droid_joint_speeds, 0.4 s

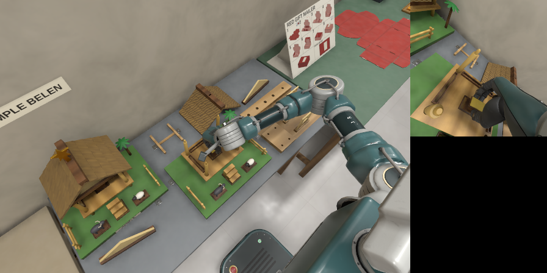R joints 74 41 -92 114 42 -83 79, 508 -89 112, -12 -9 -99, 99 -7 -12, 21, tips 15 28 124, 24 64 126, 6 65 125, -9 40 62, -20 38 54. Torso joints 741. Base. Camera 213 198 897, 39 -33 -86, -67 -74 -2

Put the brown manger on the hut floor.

[-0.04, 0.04, 0.01, 0.04, -0.08, 0.07, 0.06, 0.94, 0.000, 0.000, 0.000, 0.000, 0.000, 0.000, 0.000, 0.000, 0.000, 0.000, 0.000, 0.000, 0.000, 0.000, 0.000, 0.000, 0.000, 0.000, 0.000]
